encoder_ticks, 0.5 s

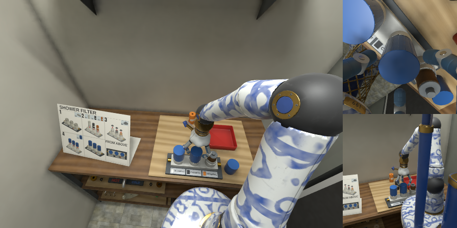R joints 23 19 37 130 -19 36 101, 395 63 175, 0 1 -100, 29 -96 0, 68, tips 0 -42 147, 37 21 147, -36 21 146. Torso joints 556. Base. Head 5 47. Camera 20 157 820, 68 5 -73, 8 -100 0
2307,2264,2469,3523,1834,2461,3198,68,0,-42,147,37,21,147,-36,21,146,556,0,0,2048,2099,2584

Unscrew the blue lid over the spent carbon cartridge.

2190,2264,2339,3532,1884,2422,3590,53,0,-34,147,29,17,147,-30,17,146,556,0,0,2048,2099,2584
